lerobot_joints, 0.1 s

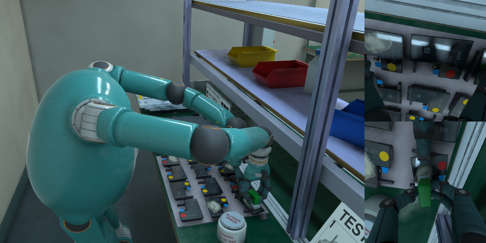R joints 88 66 -87 91 93 -72 31, 510 -282 43, 1 0 -100, 98 20 1, 15, tips 0 -16 144, 12 16 145, -12 16 145. L joints 97 1 -81 45 -93 83 -20, 489 -123 15, 1 7 -100, 10 -99 -6, 126, tips 0 103 125, 12 -102 129, -12 -102 129. Torso joints 474. Base. Camera 60 -1057 709, 22 89 -40, 97 -24 1
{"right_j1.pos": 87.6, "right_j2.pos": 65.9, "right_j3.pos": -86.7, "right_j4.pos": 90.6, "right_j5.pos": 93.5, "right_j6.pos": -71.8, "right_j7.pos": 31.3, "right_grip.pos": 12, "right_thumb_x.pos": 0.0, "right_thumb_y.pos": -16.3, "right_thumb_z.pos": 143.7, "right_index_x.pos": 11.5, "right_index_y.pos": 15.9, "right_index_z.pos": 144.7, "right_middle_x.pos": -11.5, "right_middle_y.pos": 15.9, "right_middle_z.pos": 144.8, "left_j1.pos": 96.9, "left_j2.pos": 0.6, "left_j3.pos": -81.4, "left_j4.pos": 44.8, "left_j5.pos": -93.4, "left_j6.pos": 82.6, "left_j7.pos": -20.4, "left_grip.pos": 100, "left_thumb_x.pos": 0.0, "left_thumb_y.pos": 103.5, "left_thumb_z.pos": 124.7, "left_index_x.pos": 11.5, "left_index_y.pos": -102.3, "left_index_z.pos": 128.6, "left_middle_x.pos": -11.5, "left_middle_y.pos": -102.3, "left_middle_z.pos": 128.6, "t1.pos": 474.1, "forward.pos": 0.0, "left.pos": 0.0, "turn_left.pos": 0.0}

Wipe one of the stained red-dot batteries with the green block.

{"right_j1.pos": 87.8, "right_j2.pos": 64.7, "right_j3.pos": -86.7, "right_j4.pos": 91.2, "right_j5.pos": 93.1, "right_j6.pos": -72.2, "right_j7.pos": 33.2, "right_grip.pos": 0, "right_thumb_x.pos": 0.0, "right_thumb_y.pos": 1.5, "right_thumb_z.pos": 135.7, "right_index_x.pos": 11.5, "right_index_y.pos": 2.6, "right_index_z.pos": 139.7, "right_middle_x.pos": -11.5, "right_middle_y.pos": 2.0, "right_middle_z.pos": 139.8, "left_j1.pos": 97.3, "left_j2.pos": -0.9, "left_j3.pos": -81.9, "left_j4.pos": 42.4, "left_j5.pos": -93.4, "left_j6.pos": 83.7, "left_j7.pos": -21.1, "left_grip.pos": 100, "left_thumb_x.pos": 0.0, "left_thumb_y.pos": 102.8, "left_thumb_z.pos": 125.5, "left_index_x.pos": 11.5, "left_index_y.pos": -102.6, "left_index_z.pos": 128.2, "left_middle_x.pos": -11.5, "left_middle_y.pos": -102.6, "left_middle_z.pos": 128.2, "t1.pos": 473.5, "forward.pos": 0.0, "left.pos": -0.1, "turn_left.pos": 0.0}
